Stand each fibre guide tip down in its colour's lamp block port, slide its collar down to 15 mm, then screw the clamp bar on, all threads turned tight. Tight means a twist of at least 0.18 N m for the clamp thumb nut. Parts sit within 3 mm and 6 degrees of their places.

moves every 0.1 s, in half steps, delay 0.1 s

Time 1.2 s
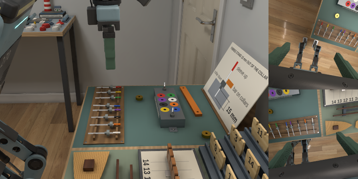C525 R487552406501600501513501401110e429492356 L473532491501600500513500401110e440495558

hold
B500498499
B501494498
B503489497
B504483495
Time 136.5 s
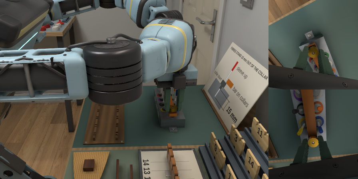C525 R531597424500600500600500495025e494540356 L529598468500600500569500428025e478528523

R500500500499612498500 L500500500497610499500
R500500500499614498500 L502500499498610501500e501510504
R500500500500614500500 L502500499498610501500
R500500500500612500500e501494502 L502500499499608498500e503506503
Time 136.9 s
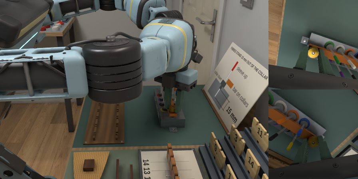C525 R531597424500600500555500417025e494539356 L529598468499600500485500401025e478531523

R500500500498612501500 L502500499497608499500
R501500502498614501500e499490504 L502500499497610499500e496506501
R501500502498612501500 L502500499497610499500
R501500502499612498500 L501500497497610499500
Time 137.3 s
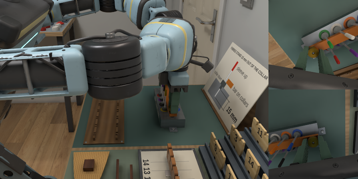C525 R531597424500600500486500401025e494537356 L529598469500600500424500435025e478532524

R501500502499614498500e499490503 L501500497497610499500e501506504
R501500502500614500500 L501500497497610499500
R501500502500612500500 L501500497499610498500
R501500502500612500500e499490504 L499500498499610498500e501506502
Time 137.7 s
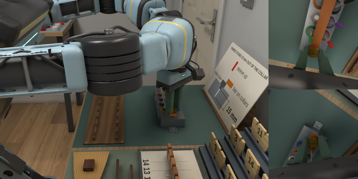C525 R531597424500600500417500444025e494536356 L529598469500600500400500510025e478534524

R501500502500614500500 L499500498497610499500
R501500502500610500500 L499500498497608499500e502504499
R501500502500576500500 L499500498497574499500
R501500502500532500500 L499500498500532500500
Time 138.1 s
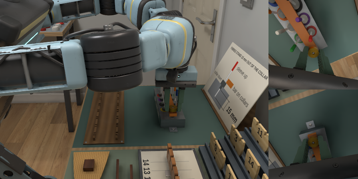C525 R531597424500600500401500513025e494534356 L529598469500600500431500572025e478535524

hold
hold
R500500500500500500500
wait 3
R500500500500500500510 L499500498500498500510
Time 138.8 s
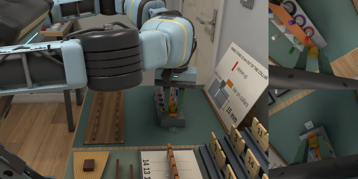C525 R531597424500600500401500517025e494534356 L529598469500600500434500575024e478535524

R500500500500500500508 L499500498500498500509
hold
hold
hold
R500500500500470500500 L500500500500472500500
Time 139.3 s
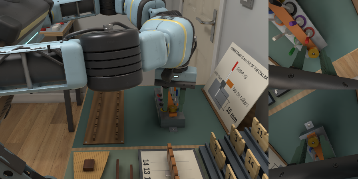C525 R531597424500600500401500517033e494534356 L529598468500600500433500574033e478535524

R501500502500424500500 L500500500500428500500
R501500502500396500500e501506502 L500500500500400500500e497494503
R500502500500388500500 L500500500500392500500
R500500500500386500500 L500498500501390502500e499490498
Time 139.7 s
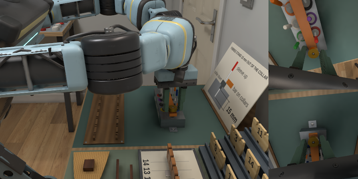C525 R531597424500600500408500462033e494536357 L529598468500600500404500529033e478535524

R500500500501388502500 L500500500501390502500
R502500499501388502500e500504500 L500500500500390500500e499490498
R500500500500388500500 L498502501500390500500
R500500500500388500500 L500500500501390502500
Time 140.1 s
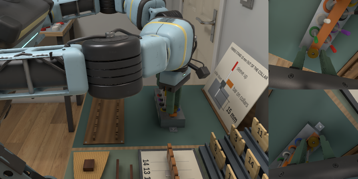C525 R531597424500600500466500406033e494537356 L529598468500600500413500451033e478533524

R500500500500388500500e500504500 L501500502501390502500e501490497
R500502500501386502500 L500500500500390500500
R500500500501386502500 L500498500500392500500
R500502500500386500500e499502496 L500502500501390502500e501490496
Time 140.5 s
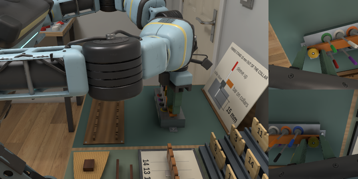C525 R531597424500600500547500412033e494539356 L529598468500600500476500403033e478531524

R500500500502388499500 L500500500501390502500
R500498500500388500500 L500498500500390500500
R500500500500388500500e500504500 L500500500500390500500e497488497
R501500502500388500500 L500500500500392500500
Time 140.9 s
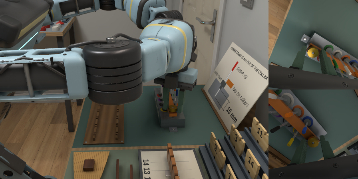C525 R531597424500600500599500486033e494540356 L529598468500600500563500422033e478529523

R500500500501388502500 L499500498501392502500
R500500500501386502500e500502500 L500500500501390502500e501486496
R500500500500388500467 L500500500500390500467
R500498500500416500500 L500500500500418500500
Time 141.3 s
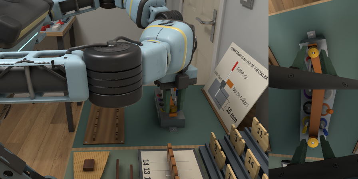C525 R531597424500600500577500564027e494541356 L529598468500600500600500491033e477526522

R500500500500460500500 L500500500500462500500
hold
hold
R501500502502532499500 L499500503500530500500
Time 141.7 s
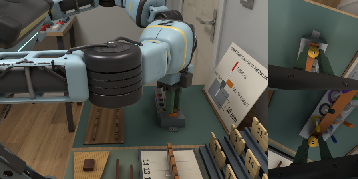C525 R531597424500600499564501577025e494541356 L529598468500600500600500508025e477526522

R501502502500578500500e499494498 L499500503500574500500e501504504
R501502502499608498500 L501500502500604500500
R500500500499616498500 L501500502500612500500
R501500502499618498500e500494500 L501500502500612500500e501510504
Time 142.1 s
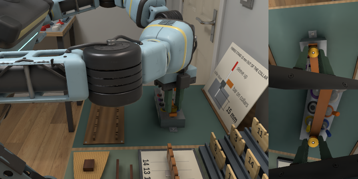C525 R531597424500600500596500528025e494541356 L529598468500600500589500454025e478529523

R501500502500618500500 L501500502499612498500
R501502502500616500500e501494502 L503500501499612498500e503508503
R501502502499616498500 L503500501499612498500
R501500502499618498500 L502500499497612499500e503508501
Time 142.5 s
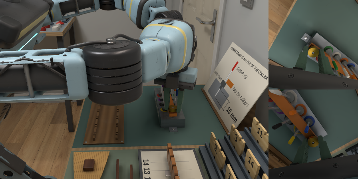C525 R531597424500600500584500445025e494539356 L529598468500600500527500404025e478531523

R501500502500618500500 L502500499497612499500
R501500502500616500500e498490501 L502500499497612499500e503508503
R501500502500616500500 L502500499497612499500
R501500502500588500500 L501500497497584499500
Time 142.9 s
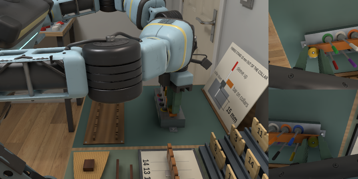C525 R531597424500600500502500400025e494538356 L529598469500600501438500421025e478532524

R501500502500542500500 L501500497497540499500
hold
hold
R501500502498514501500 L501500497498514501500
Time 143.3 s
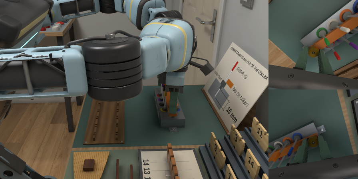C525 R531597424500600500483500401025e494538356 L529598469500600501425500433025e478533524

R501500502498530501500 L502500495498530501500e502496495
R501500502499536498500 L502500495498538501500
R501500502499538498500 L501500496497538499500
R501500502500538500500e498490501 L501500496497538499500
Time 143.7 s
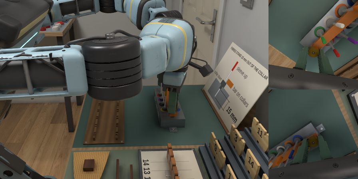C525 R531597424500600500463500407025e494538356 L529598469500600501413500451025e478533524

R501500502500538500500 L501500496498538501500
R501500502500536500500 L501500496498538501500
R501500502500536500500 L501500496498538501500
R501500502500528500500 L499500498498530501500
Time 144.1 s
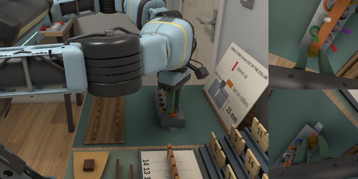C525 R531597424500600500439500421025e494537356 L529598468500600500403500476025e478534524

R501500502500518500500 L499500498500518500500
R501500502500514500500 L500500500500514500500
R501500502500512500500 L500500500500514500500
R501500502500512500500 L500500500500514500500
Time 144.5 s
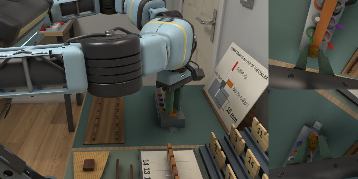C525 R531597424500600500428500431025e494537357 L529598468500600500400500491024e478535524

R501500502500514500500 L500500500500512500500
R501500502500514500500 L500500500498512501500
R501500502500512500500 L500500500498514501500
R501500502500512500500 L500500500500514500500
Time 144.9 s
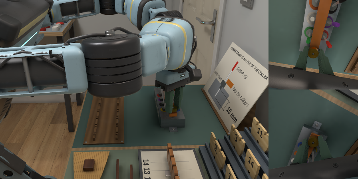C525 R531597424500600499422499438025e494537357 L529598468500600500400500499024e478535524

R501500502502512499500 L500500500500514500500e501494497
R501500502502512499500e499492496 L500500500500514500500
R500500500500496500500 L500500500500496500500
hold
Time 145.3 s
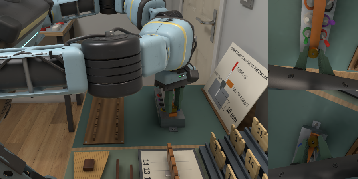C525 R531597424500600500417500444024e494536357 L529598468500600500400500508024e478534524

hold
hold
hold
R502500499498512501500 L501500502500512500500
R502500499498524501500 L499500504500524500500
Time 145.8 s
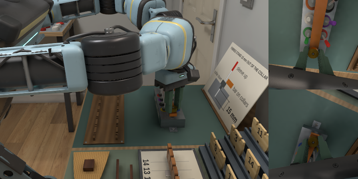C525 R531597424500600500419500442024e494536357 L529598468500600500400500505024e478534524

R502500499500532500500 L499500504500532500500
R500500500500532500500 L499500503502532499500
R500500500500532500500 L501500502502534499500
R500498500500530500500 L501500502500532500500
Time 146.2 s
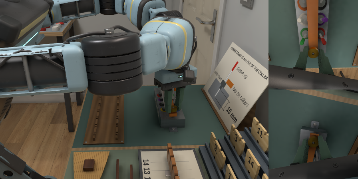C525 R531597424500600499407499463024e494536357 L529598468500600500404500529025e478535524

R500498500500520500500 L501500502500520500500
hold
L501500502500504500500
hold
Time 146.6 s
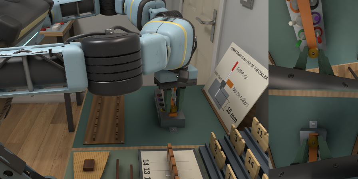C525 R531597424500600500404499471024e494536357 L529598468500600500407500536025e478536524

hold
hold
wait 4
R500496500500518500500
R501496502499534498500
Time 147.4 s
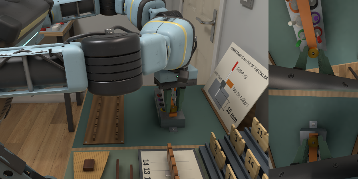C525 R531597424500600500404500472024e494536357 L529598468500600500407500537025e478536524

R501496502499540498500
R501496502500538500500
R501496502500524500500
hold
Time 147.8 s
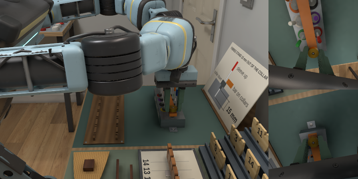C525 R531597424500600499400500499025e494536357 L529598468500600500407500537025e478536524

R500496500500504500500
hold
hold
R500498500500502500510 L501500502500500500510
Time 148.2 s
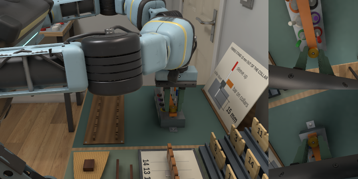C525 R531597424500600500400500500025e494536357 L529598468500600500407500537025e478536524

R500498500500502500508 L501500502500500500508
hold
R500500500
R500498500 L499498498
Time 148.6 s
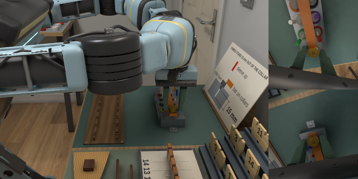C525 R531597424500600500400500501033e494536357 L529598469500600500407500537033e478536525

R500482500 L499480498
R500462500 L500460500
R500442500 L500440500
R499428498500500500515e496458499 L498430501500500500512
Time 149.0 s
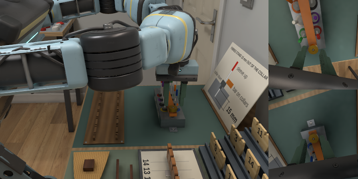C525 R531589424500600500400500500033e493533357 L529590469500600500407500537033e477532525

R492414490 L494426506
R483404476500500500525 L490424512502500499516
R467412456 L478428523e480464520
R458428441500500500516 L469436532500500500511e471464532
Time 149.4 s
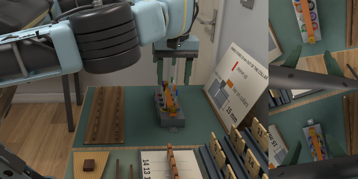C525 R527570419500600500400500500063e491522351 L527575471500600501407500537055e475525527

R459452445 L464448541
R469474460 L460460544501500502511
R482488481 L469470539
L477482530500500500500
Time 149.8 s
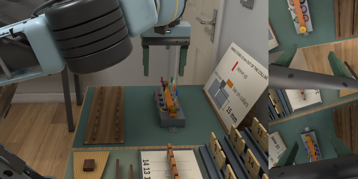C525 R520563410500600500400500500077e488519340 L519565480500600500407500537078e468521535

L486492515
R502500499
hold
hold
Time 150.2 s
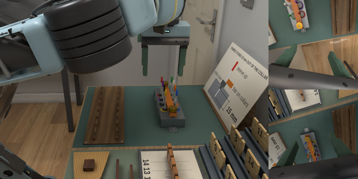C525 R520563410500600500400500500077e488519340 L517564482500600500407500537078e466521537

hold
hold
R500502500
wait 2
R501500502
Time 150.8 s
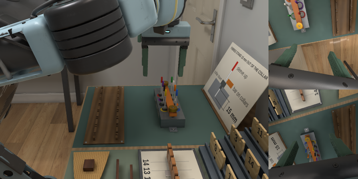C525 R520563410500600500400500500077e488519340 L517564482500600500407500537078e466521537

hold
hold
hold
hold
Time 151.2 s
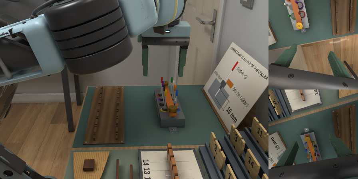C525 R520563410500600500400500500077e488519341 L517564482500600500407500537078e466521537

hold
hold
hold
hold
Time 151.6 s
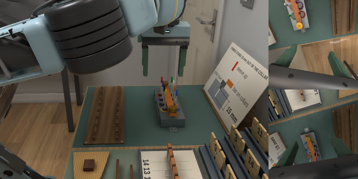C525 R520563410500600500400500500077e488519341 L517564482500600500407500537078e466521537

hold
hold
hold
hold
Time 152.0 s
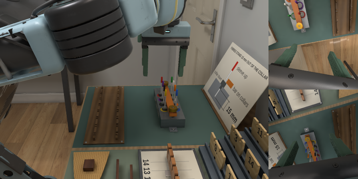C525 R520563410500600500400500500077e488519341 L517564482500600500407500537078e466521537

done
